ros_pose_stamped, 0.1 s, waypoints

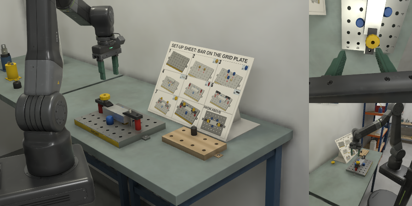R 331 356 1046, 0 0 -100, -83 -56 0, 60. Camera 66 -1233 1547, 25 90 -37, 95 -29 -7
pose: {position: {x: 0.3313, y: 0.3561, z: 1.0463}, orientation: {x: -0.883, y: 0.469, z: 0.001, w: 0.002}}
gripper: {position: 0.0601}

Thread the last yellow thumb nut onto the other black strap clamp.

pose: {position: {x: 0.4040, y: 0.3948, z: 1.0527}, orientation: {x: -0.892, y: 0.451, z: 0.001, w: 0.001}}
